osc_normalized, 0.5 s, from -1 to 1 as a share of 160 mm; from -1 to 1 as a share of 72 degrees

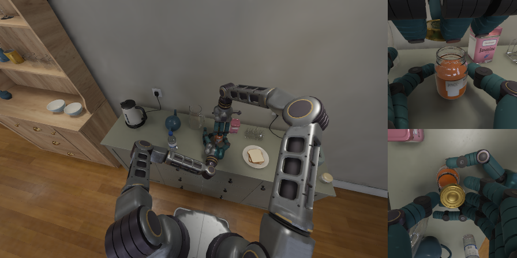R 784 -5 1033, -2 1 -100, -98 -18 2, 55, tips 0 -42 231, 37 35 234, 0 41 235, -37 35 233. L 791 -16 920, 98 -9 -16, -9 -100 -1, 63, tips 0 45 231, 37 -125 232, 0 -47 234, -37 -125 232. Camera 52 18 1928, 60 14 -79, 23 -97 0

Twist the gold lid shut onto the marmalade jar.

[0.077, -0.056, -0.182, 0.000, 0.000, 0.000, 0.60, 0.000, 0.000, 0.000, 0.000, 0.000, 0.000, 0.000, 0.000, 0.000, 0.000, 0.000, 0.000, 0.000, -0.001, 0.000, 0.000, 0.000, 0.000, 0.52, 0.000, 0.000, 0.000, 0.000, 0.000, 0.000, 0.000, 0.000, 0.000, 0.000, 0.000, 0.000]
